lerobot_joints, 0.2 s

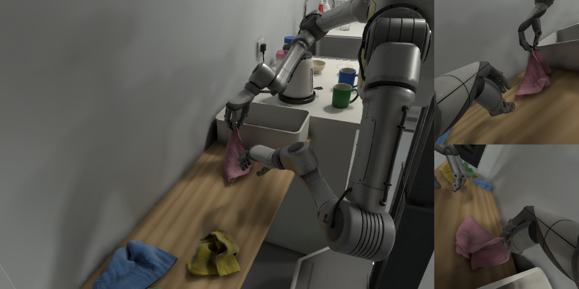R joints 48 53 -88 110 10 -23 56, 553 -79 150, 12 16 -98, 56 80 20, 2, tips 17 43 134, 26 59 136, 7 62 137, -11 53 131. L joints 0 46 -65 118 -46 -46 90, 416 122 118, 37 -23 -90, -89 21 -41, 32, tips 15 -27 134, 25 -75 135, 7 -75 135, -11 -76 131. Torso joints 927. Camera 139 1014 818, 35 -77 -54, -92 -38 -6
{"right_j1.pos": 48.0, "right_j2.pos": 52.9, "right_j3.pos": -88.5, "right_j4.pos": 110.0, "right_j5.pos": 9.6, "right_j6.pos": -23.3, "right_j7.pos": 56.0, "right_grip.pos": 2, "right_thumb_x.pos": 17.3, "right_thumb_y.pos": 42.9, "right_thumb_z.pos": 133.9, "right_index_x.pos": 25.7, "right_index_y.pos": 59.3, "right_index_z.pos": 135.6, "right_middle_x.pos": 6.8, "right_middle_y.pos": 62.2, "right_middle_z.pos": 137.0, "right_ring_x.pos": -11.2, "right_ring_y.pos": 52.8, "right_ring_z.pos": 131.4, "left_j1.pos": 0.3, "left_j2.pos": 45.8, "left_j3.pos": -64.9, "left_j4.pos": 118.3, "left_j5.pos": -45.9, "left_j6.pos": -45.7, "left_j7.pos": 90.3, "left_grip.pos": 31, "left_thumb_x.pos": 14.6, "left_thumb_y.pos": -26.7, "left_thumb_z.pos": 134.3, "left_index_x.pos": 25.2, "left_index_y.pos": -74.7, "left_index_z.pos": 135.0, "left_middle_x.pos": 6.5, "left_middle_y.pos": -74.6, "left_middle_z.pos": 135.0, "left_ring_x.pos": -11.1, "left_ring_y.pos": -75.6, "left_ring_z.pos": 131.2, "t1.pos": 926.7}

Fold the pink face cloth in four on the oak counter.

{"right_j1.pos": 48.0, "right_j2.pos": 52.9, "right_j3.pos": -88.5, "right_j4.pos": 110.0, "right_j5.pos": 9.6, "right_j6.pos": -23.3, "right_j7.pos": 56.0, "right_grip.pos": 0, "right_thumb_x.pos": 18.5, "right_thumb_y.pos": 58.1, "right_thumb_z.pos": 128.7, "right_index_x.pos": 23.6, "right_index_y.pos": 49.5, "right_index_z.pos": 131.9, "right_middle_x.pos": 6.3, "right_middle_y.pos": 53.4, "right_middle_z.pos": 133.0, "right_ring_x.pos": -11.2, "right_ring_y.pos": 52.7, "right_ring_z.pos": 131.4, "left_j1.pos": -1.1, "left_j2.pos": 41.3, "left_j3.pos": -64.5, "left_j4.pos": 116.5, "left_j5.pos": -49.7, "left_j6.pos": -48.4, "left_j7.pos": 90.9, "left_grip.pos": 31, "left_thumb_x.pos": 14.5, "left_thumb_y.pos": -26.4, "left_thumb_z.pos": 134.5, "left_index_x.pos": 25.3, "left_index_y.pos": -74.7, "left_index_z.pos": 135.0, "left_middle_x.pos": 6.5, "left_middle_y.pos": -74.7, "left_middle_z.pos": 135.0, "left_ring_x.pos": -11.1, "left_ring_y.pos": -75.6, "left_ring_z.pos": 131.2, "t1.pos": 926.7}
